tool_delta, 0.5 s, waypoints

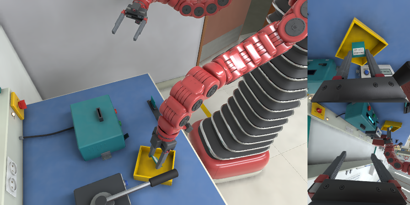R -113 456 780, -35 29 -89, 94 14 -32, 80. L 5 708 368, -25 96 -14, 48 -1 -87, 41. Camera 758, 0 74 67, 100 0 0

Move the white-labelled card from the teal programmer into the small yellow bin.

R500500500500500500500 L503502510500508499517
